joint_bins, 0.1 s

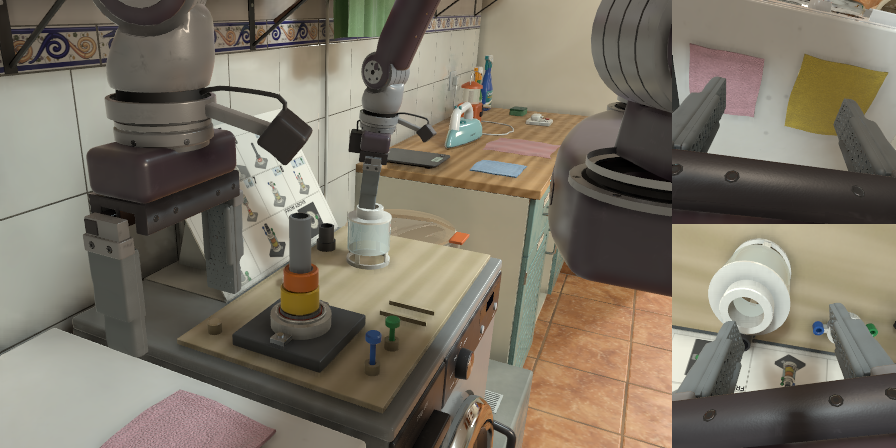R joints 12 48 19 86 2 20 -36, 506 -283 1013, 11 -1 -99, -37 93 -5, 75. L joints 31 18 26 105 0 32 -32, 364 373 1131, 0 0 -100, 0 100 0, 94. Torso joints 903. Base. Camera 86 666 1339, 43 -83 -35, -89 -46 2

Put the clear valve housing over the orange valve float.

131 136 124 118 126 139 126 202 128 128 128 128 128 128 128 255 128 128 128 128
